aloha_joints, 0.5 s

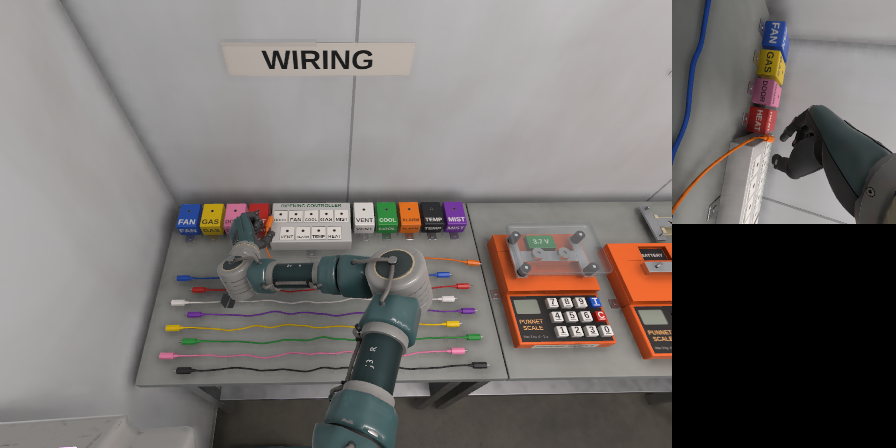R joints 81 25 -109 101 8 -70 41, 631 -17 89, 62 -51 -59, 67 74 5, 12, tips 15 27 124, 16 66 125, 6 43 74, -10 40 66, -22 39 59. Torso joints 688. Base. Camera 114 -176 910, 54 -2 -84, -2 -100 1
[1.408, 0.428, -1.908, 1.754, 0.131, -1.229, 0.707, 0.13, 0.015, 0.027, 0.124, 0.016, 0.066, 0.125, 0.006, 0.043, 0.074, -0.010, 0.040, 0.066, -0.022, 0.039, 0.059, 0.688, 0.000, 0.000, 0.000]

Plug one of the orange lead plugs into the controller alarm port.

[1.460, 0.576, -2.001, 1.804, -0.024, -0.820, 0.600, 0.13, 0.015, 0.027, 0.124, 0.015, 0.067, 0.125, 0.006, 0.043, 0.073, -0.010, 0.040, 0.066, -0.021, 0.039, 0.059, 0.688, 0.000, 0.000, 0.000]
